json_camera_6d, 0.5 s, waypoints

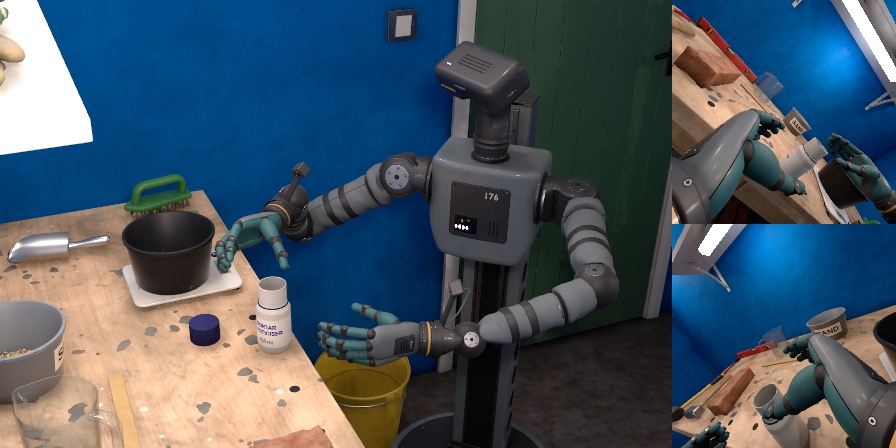R -144 66 1658, 18 70 -69, -93 -11 -35, 88, tips 15 -5 124, 21 98 125, 4 98 125, -12 99 121, -27 99 105. L 11 166 1605, -83 -27 49, 56 -30 77, 88, tips 15 5 124, 21 -99 125, 4 -99 126, -13 -98 122, -27 -96 106. Camera 1868, 0 -89 -47
{"right": {"position": [-0.144, 0.066, 1.658], "rotation": [0.320, -0.703, -0.636, -0.931, -0.108, -0.349], "gripper": 0.088, "thumb": [0.015, -0.005, 0.124], "index": [0.021, 0.098, 0.125], "middle": [0.004, 0.098, 0.125], "ring": [-0.012, 0.099, 0.121], "little": [-0.027, 0.099, 0.105]}, "left": {"position": [0.011, 0.166, 1.605], "rotation": [0.065, -0.914, -0.400, 0.560, -0.299, 0.773], "gripper": 0.088, "thumb": [0.015, 0.005, 0.124], "index": [0.021, -0.099, 0.125], "middle": [0.004, -0.099, 0.126], "ring": [-0.013, -0.098, 0.122], "little": [-0.027, -0.096, 0.106]}}

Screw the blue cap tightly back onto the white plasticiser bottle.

{"right": {"position": [-0.187, 0.090, 1.666], "rotation": [0.626, -0.326, -0.709, -0.742, 0.029, -0.669], "gripper": 0.089, "thumb": [0.016, -0.006, 0.124], "index": [0.021, 0.098, 0.125], "middle": [0.004, 0.098, 0.125], "ring": [-0.012, 0.098, 0.122], "little": [-0.027, 0.099, 0.105]}, "left": {"position": [0.011, 0.166, 1.604], "rotation": [0.065, -0.914, -0.401, 0.561, -0.299, 0.772], "gripper": 0.088, "thumb": [0.015, 0.005, 0.124], "index": [0.021, -0.099, 0.125], "middle": [0.004, -0.098, 0.125], "ring": [-0.012, -0.099, 0.122], "little": [-0.028, -0.099, 0.105]}}
